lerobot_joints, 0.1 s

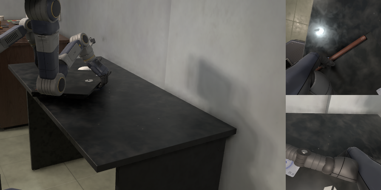R joints 3 11 -3 99 -26 -95 89, 463 -291 43, 25 19 -95, 2 -98 -19, 36, tips 120 4 50, 20 58 125, 4 53 124, -11 53 121, -26 63 108. L joints -27 22 -4 96 12 -99 131, 446 -71 107, 20 -82 -54, -5 -56 83, 88, tips 15 12 123, 20 -93 128, 5 -89 126, -13 -105 122, -28 -104 102. Torso joints 566. Camera -1059 -836 582, 92 19 -34, 23 -97 5
{"right_j1.pos": 3.3, "right_j2.pos": 10.7, "right_j3.pos": -2.5, "right_j4.pos": 99.2, "right_j5.pos": -25.8, "right_j6.pos": -95.1, "right_j7.pos": 88.8, "right_grip.pos": 38, "right_thumb_x.pos": 120.1, "right_thumb_y.pos": 4.2, "right_thumb_z.pos": 50.2, "right_index_x.pos": 19.6, "right_index_y.pos": 57.8, "right_index_z.pos": 125.5, "right_middle_x.pos": 3.8, "right_middle_y.pos": 52.8, "right_middle_z.pos": 124.0, "right_ring_x.pos": -11.3, "right_ring_y.pos": 53.2, "right_ring_z.pos": 120.6, "right_little_x.pos": -26.3, "right_little_y.pos": 63.4, "right_little_z.pos": 108.4, "left_j1.pos": -27.3, "left_j2.pos": 22.3, "left_j3.pos": -3.9, "left_j4.pos": 96.1, "left_j5.pos": 11.5, "left_j6.pos": -98.9, "left_j7.pos": 131.3, "left_grip.pos": 92, "left_thumb_x.pos": 15.2, "left_thumb_y.pos": 12.2, "left_thumb_z.pos": 123.0, "left_index_x.pos": 20.4, "left_index_y.pos": -92.7, "left_index_z.pos": 127.7, "left_middle_x.pos": 4.7, "left_middle_y.pos": -89.3, "left_middle_z.pos": 125.8, "left_ring_x.pos": -12.5, "left_ring_y.pos": -105.0, "left_ring_z.pos": 122.2, "left_little_x.pos": -28.1, "left_little_y.pos": -104.4, "left_little_z.pos": 102.2, "t1.pos": 566.5}

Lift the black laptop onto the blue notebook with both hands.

{"right_j1.pos": 2.9, "right_j2.pos": 11.4, "right_j3.pos": -2.9, "right_j4.pos": 99.5, "right_j5.pos": -26.5, "right_j6.pos": -96.1, "right_j7.pos": 89.0, "right_grip.pos": 21, "right_thumb_x.pos": 120.4, "right_thumb_y.pos": 4.1, "right_thumb_z.pos": 50.3, "right_index_x.pos": 20.3, "right_index_y.pos": 50.7, "right_index_z.pos": 123.4, "right_middle_x.pos": 4.4, "right_middle_y.pos": 47.1, "right_middle_z.pos": 120.3, "right_ring_x.pos": -11.0, "right_ring_y.pos": 50.7, "right_ring_z.pos": 119.5, "right_little_x.pos": -23.3, "right_little_y.pos": 62.5, "right_little_z.pos": 107.9, "left_j1.pos": -27.1, "left_j2.pos": 22.1, "left_j3.pos": -3.7, "left_j4.pos": 96.2, "left_j5.pos": 11.9, "left_j6.pos": -98.6, "left_j7.pos": 131.1, "left_grip.pos": 100, "left_thumb_x.pos": 15.0, "left_thumb_y.pos": 11.9, "left_thumb_z.pos": 123.1, "left_index_x.pos": 20.9, "left_index_y.pos": -104.1, "left_index_z.pos": 125.1, "left_middle_x.pos": 4.2, "left_middle_y.pos": -100.8, "left_middle_z.pos": 125.8, "left_ring_x.pos": -12.5, "left_ring_y.pos": -106.4, "left_ring_z.pos": 121.5, "left_little_x.pos": -28.2, "left_little_y.pos": -104.4, "left_little_z.pos": 102.2, "t1.pos": 566.8}
